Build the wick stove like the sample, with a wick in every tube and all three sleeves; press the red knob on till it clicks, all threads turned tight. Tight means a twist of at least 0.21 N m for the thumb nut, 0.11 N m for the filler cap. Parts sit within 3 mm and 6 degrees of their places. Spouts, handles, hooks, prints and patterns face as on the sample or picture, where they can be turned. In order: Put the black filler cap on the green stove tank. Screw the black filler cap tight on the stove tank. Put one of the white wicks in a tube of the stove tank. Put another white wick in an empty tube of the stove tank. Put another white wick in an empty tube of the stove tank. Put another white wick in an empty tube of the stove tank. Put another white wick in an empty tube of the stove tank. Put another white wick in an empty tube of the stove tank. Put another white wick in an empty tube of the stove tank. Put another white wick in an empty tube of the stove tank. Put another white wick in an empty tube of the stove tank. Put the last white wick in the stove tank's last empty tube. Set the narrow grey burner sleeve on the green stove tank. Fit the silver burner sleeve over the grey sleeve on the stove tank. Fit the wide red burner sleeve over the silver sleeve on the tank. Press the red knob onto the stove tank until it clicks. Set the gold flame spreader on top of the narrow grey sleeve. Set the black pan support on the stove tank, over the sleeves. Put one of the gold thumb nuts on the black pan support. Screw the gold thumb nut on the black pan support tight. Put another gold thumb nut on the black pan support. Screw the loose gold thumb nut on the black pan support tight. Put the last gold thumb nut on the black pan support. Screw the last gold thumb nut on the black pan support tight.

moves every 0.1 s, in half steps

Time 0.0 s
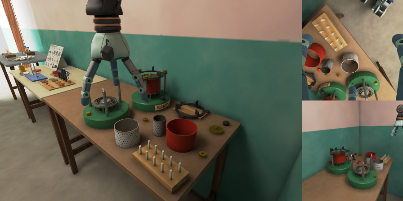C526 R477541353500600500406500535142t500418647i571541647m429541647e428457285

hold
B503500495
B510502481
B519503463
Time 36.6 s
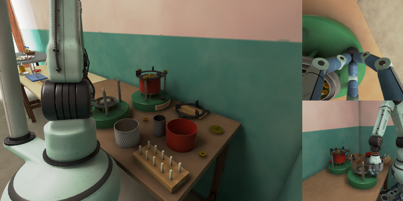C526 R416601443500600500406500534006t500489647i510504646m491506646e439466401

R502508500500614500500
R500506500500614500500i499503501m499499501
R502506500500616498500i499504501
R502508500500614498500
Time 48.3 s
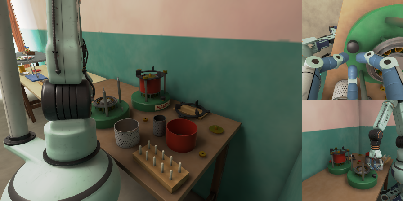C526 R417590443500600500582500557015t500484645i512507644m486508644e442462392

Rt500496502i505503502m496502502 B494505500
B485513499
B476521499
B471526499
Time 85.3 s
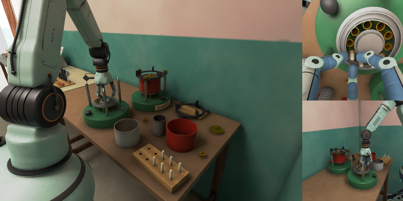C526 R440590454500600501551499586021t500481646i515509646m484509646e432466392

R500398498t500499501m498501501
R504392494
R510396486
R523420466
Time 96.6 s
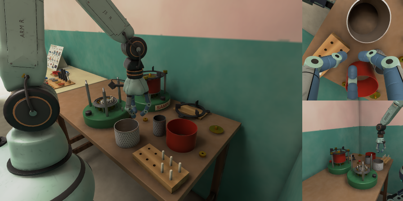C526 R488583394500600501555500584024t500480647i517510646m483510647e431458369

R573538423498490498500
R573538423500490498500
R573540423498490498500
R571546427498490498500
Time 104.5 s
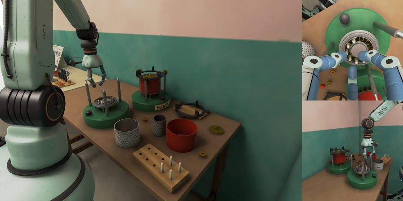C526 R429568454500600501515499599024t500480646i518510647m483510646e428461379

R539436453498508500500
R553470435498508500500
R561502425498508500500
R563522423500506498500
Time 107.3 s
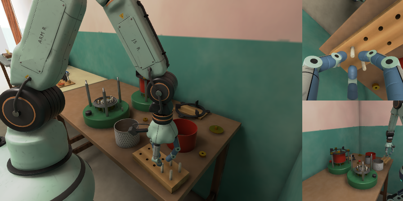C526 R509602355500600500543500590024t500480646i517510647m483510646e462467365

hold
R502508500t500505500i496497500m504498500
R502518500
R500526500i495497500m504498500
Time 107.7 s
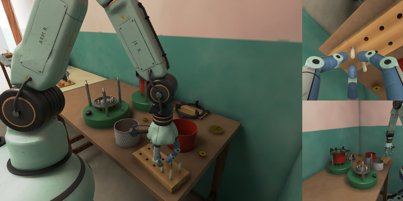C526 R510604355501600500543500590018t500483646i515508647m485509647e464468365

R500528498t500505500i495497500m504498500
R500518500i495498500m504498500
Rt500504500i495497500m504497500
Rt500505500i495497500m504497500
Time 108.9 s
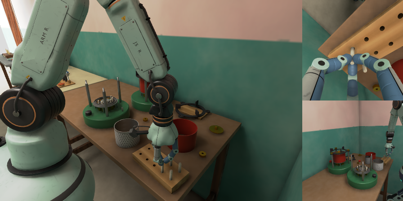C526 R510602355501600500543500590003t500490646i508504646m491505646e462467365

R492416516500502500500
R483426542
R471444570500502502500
R465462589
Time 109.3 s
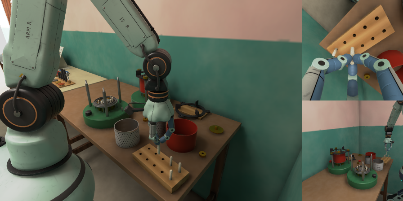C526 R506587364501600499545500590003t500490646i508504646m491505646e445461368

R464474597
R460480599502502500500
R460482597
R458480597
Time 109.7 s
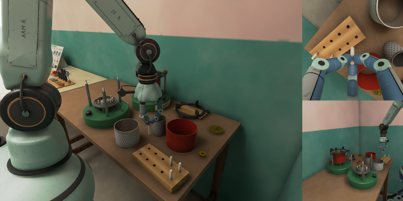C526 R498582384501600499546500589003t500490646i508504646m491505646e435459369

R458480599502502502500
R454480595
R450480591
R445480589
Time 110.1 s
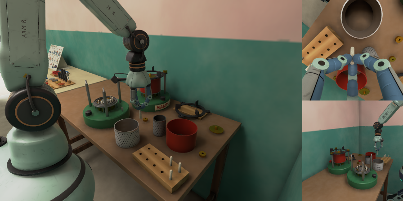C526 R487577405501600499546500589003t500490646i508504646m491505646e431458369

R441480589502502502500
R437480585
R433480581
R429478577502502502500
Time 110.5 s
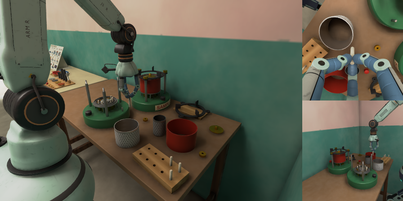C526 R474572423501600499547500588003t500490646i508504646m491505646e429458369

R425480575
R421480571
R417480567502502502500
R415480565
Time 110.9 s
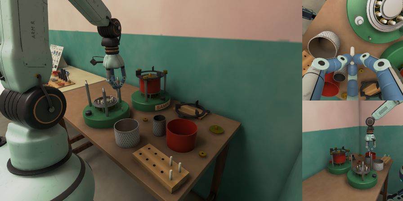C526 R457567438501600500549500587003t500490646i508504646m491505646e429459370

R413482563
R411482564
R413486561500502502500
R417504559
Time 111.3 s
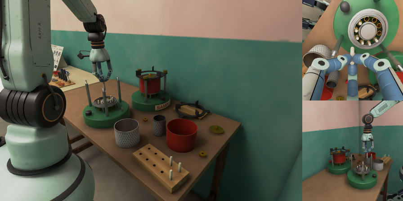C526 R438563452501600500550500587003t500490646i508504646m491505646e429460375

R423528555502502502500
R443560541502502502500
R464582525
R484580512
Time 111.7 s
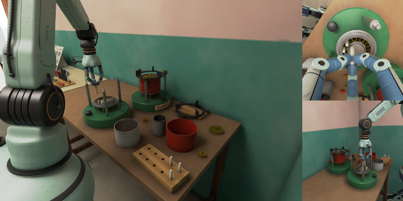C526 R426574461501600500551500586003t500490646i508504646m491505646e427464388

R496560504
R500530500
R500510498
R500500498500502500500
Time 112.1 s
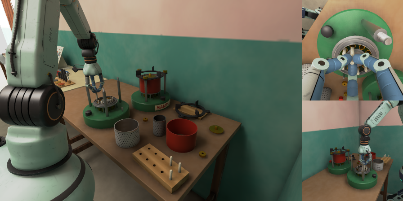C526 R425582461500600500551500586003t500490646i508504646m491505646e427466393

hold
hold
R500506502
R500512502
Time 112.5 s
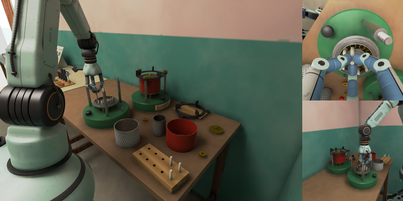C526 R425583461500600500551500586003t500490646i508504646m491505646e427466393

R500516502i483490488m517489488
R500520500
R500526500
R500530502
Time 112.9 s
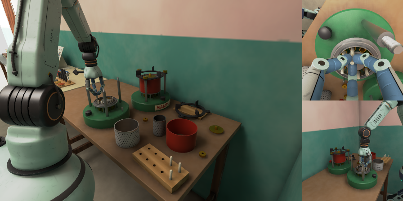C526 R425587461500600500551500586003t500490646i508504646m491505646e427467396

R500532500
R500536500
R500536500
R500532500
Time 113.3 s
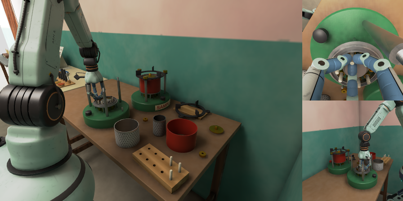C526 R425593462500600500551500586003t500490646i507504646m491505646e428469400

R500522500
hold
hold
R498504500500498500500t500511494i487493492m513492492
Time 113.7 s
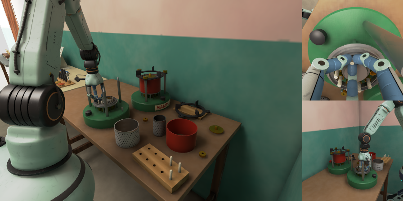C526 R425596462500600500551500586003t500490646i507504646m491504646e428470401

Rt500504499i495497498m505497498
R500502500t500499500i501500500m499500500
R500496500t500497500i503501500m498501500
R500474500t500495499i504502499m496502499
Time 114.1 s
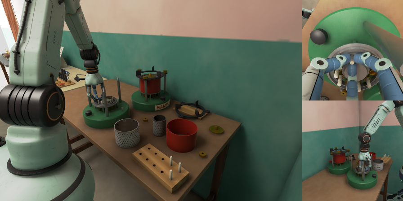C526 R425595462500600500551500586008t500487646i510505646m489506646e428470401

R500444500t500491500i509505500m493505500
R500414498t500493500i508505500
R500398498500502500500t500496501i505503501m496503501
R504390496
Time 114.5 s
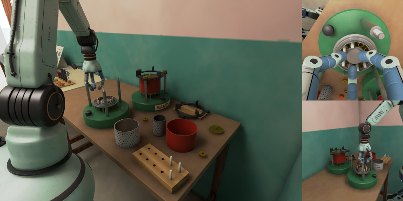C526 R425575461500600501551499586024t500480646i517510646m483510647e427465390

R512396488
R531416467
R551440447
R565474431
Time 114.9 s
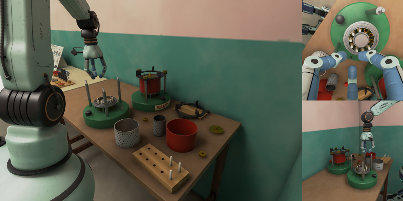C526 R431560455500600501551499586024t500480647i517510647m483510647e428460376

R571504423
R573522421
R573528423
R575530421
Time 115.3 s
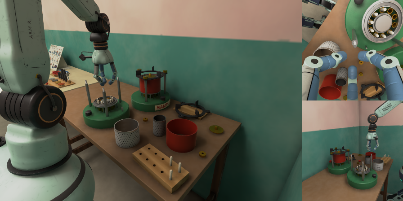C526 R447563438500600501551499586024t500480647i517510647m483510647e427457364

R575528421
R575528421
R575530423
R573530423
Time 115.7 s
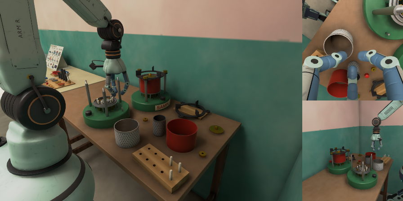C526 R465570419500600501551499586024t500480647i517510647m483510647e423457361

R573528423
R575528423
R575530421
R575530421
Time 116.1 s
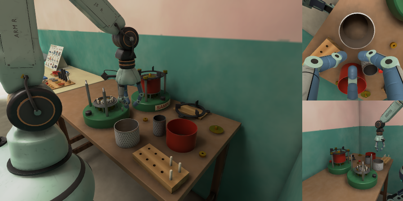C526 R481575402500600501551499586024t500480647i517510647m483510647e424457364

R575530421
R575530421
R575530421
R575530423
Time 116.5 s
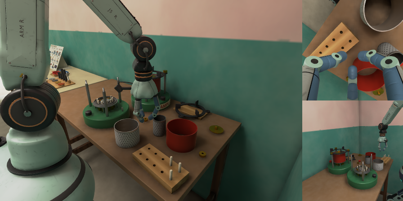C526 R497582385500600501551499586024t500480647i517510647m483510647e433459369

R577530421
R577530421
R575534423
R563552435
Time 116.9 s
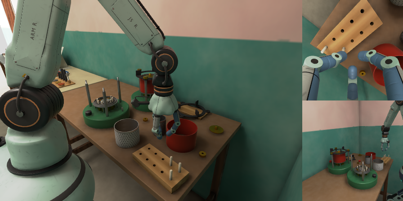C526 R512589368500600501551499586024t500480647i517510647m483510647e449463369

R551570447
R531570469
R512556488
R502532498
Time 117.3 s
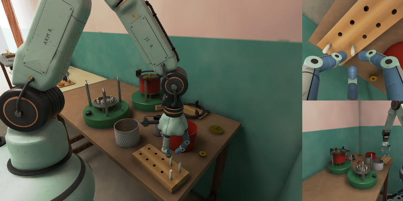C526 R518602362500600500551500586024t500480647i517510647m483510647e465469368

hold
hold
R498502500
Rt500505500i495498500m505497500
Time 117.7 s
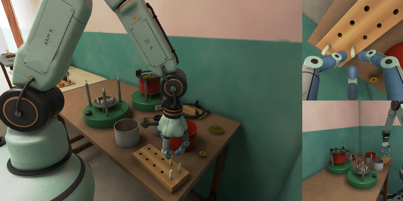C526 R518602362501600500551500586024t500480647i517510647m483510647e466470368

R500510500
R500520500t500506500i495497500m505497500
R502526502t500506500i495497500m505497500
R502528502t500505500i495497500m505497500
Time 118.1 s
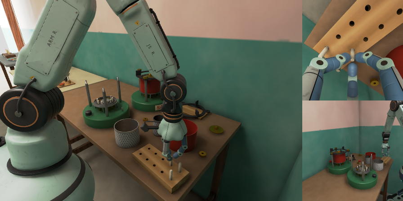C526 R518607363500600500551500586009t500488647i511506647m489506647e469471368

R500518500t500506500i495497500m505497500
Ri495497500
Rt500505497i493496495m507496495
Rt500510493i486492490m515492490
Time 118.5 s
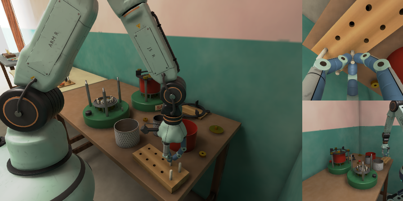C526 R518608362501600500551500586005t500490647i509505647m491505647e470473368

Rt500515490i480489485m520489485
Ri481489487m519489487
Rt500514492
R500496500
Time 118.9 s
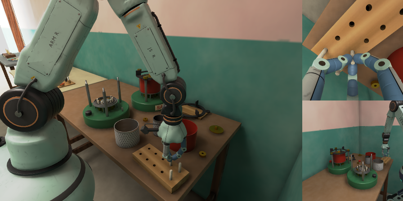C526 R518608362501600500551500586003t500491646i508505646m492505646e470473368

R500474500
R498448502500502500500
R494432512500506500500
R486430528500508500500
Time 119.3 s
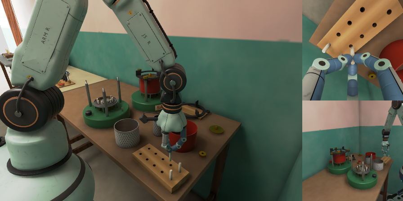C526 R517599364501600500553499585003t500491646i509505646m492505646e462468368

R473448558500508500500
R459468585500510502500
R454480599500510502500
R454482601500510500500
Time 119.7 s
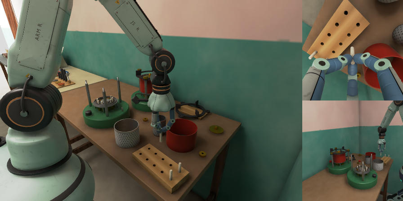C526 R510590380501600500559500581003t500491646i508505646m492505646e450464372

R452482601502510500500
R452484599502510502500
R452484599502510502500
R448482597502510500500
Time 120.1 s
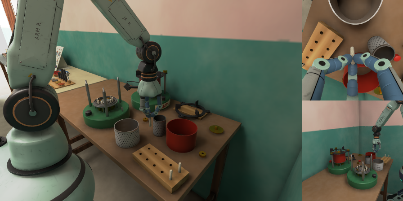C526 R499586401501600499565500576003t500491646i508505646m492505646e443462375

R442482595502510500500
R438482591502510502500
R435482589502510502500
R431482587502510502500
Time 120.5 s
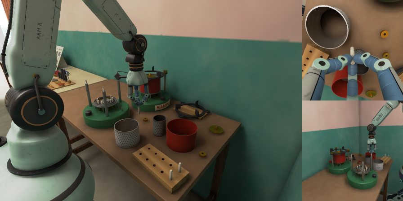C526 R484581423501600499571500570003t500491646i508505646m492505646e438461377

R425482583502510502500
R421482579502510502500
R417484575502510502500
R415484571502510500500
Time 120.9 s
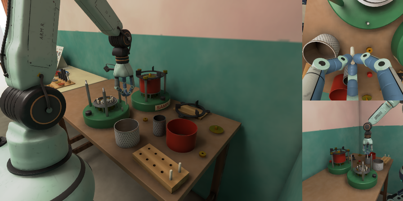C526 R467578440501600500576499565003t500491646i508505646m492505646e434461379

R411484568500510502500
R409482564500510502500
R409482562502510502500
R405484562502510502500
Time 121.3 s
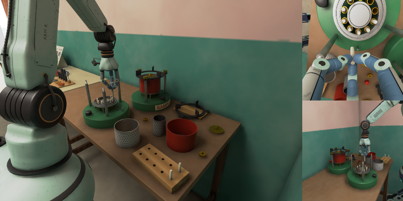C526 R447573454501600500581499559003t500491646i508505646m492505646e432462382

R405486562502510502500
R409490560500510502500
R423512551500510502500
R437534541502510502500
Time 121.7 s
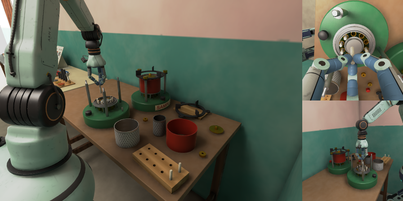C526 R429574465501600500585499552003t500491646i508505646m492505646e428465390

R464550525502508502500
R488550508500506502500
R498532500
hold
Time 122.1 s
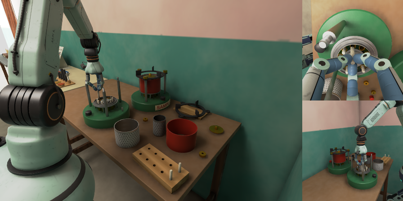C526 R426582468500600500587500549003t500491646i508505646m492505646e427468397

R500500500502500500500
R500500500
hold
hold
R502504500
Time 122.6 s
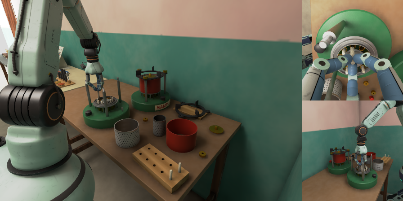C526 R426582468500600501587500549003t500491646i508505646m492505646e427468397

R502510502
R500516502
R500520502
R500524500
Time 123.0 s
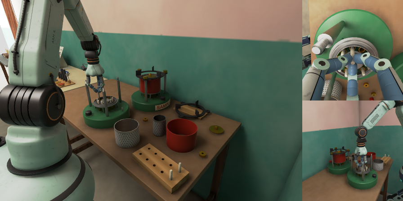C526 R426585468500600500587500549003t500491646i508505646m492505646e428469399

R500528500
R500534498
R500538498
R498536498
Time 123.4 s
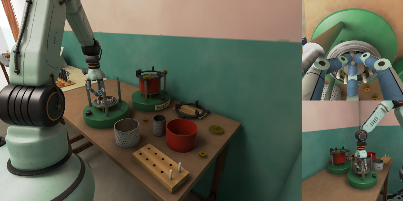C526 R426592468500600501587500549003t500491646i508505646m492505646e428471403

R498532500t500513493i481490487
R500522500
hold
hold
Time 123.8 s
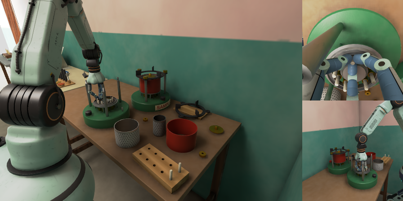C526 R426595468500600501587499549004t500490646i509505646m491505646e428472405

Rt500510495i486493491m514492491
R500504500t500503498i495497497m505497497
R500502500t500499500i501500500m499500500
R500496500t500497500i503501500m497501500
R500472500t500495500i504502500m496502500
R500442500t500491500i508505500m492505500
R500414498500502500500t500493500m494504500
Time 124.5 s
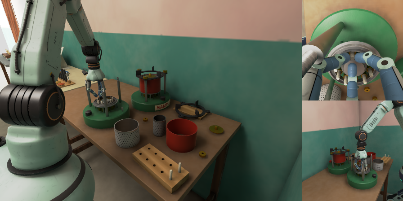C526 R426589468500600501587499549014t500484646i513507646m487507646e428470401

R500398498i504503500
R504392494
R512394484
R529414462498502500500
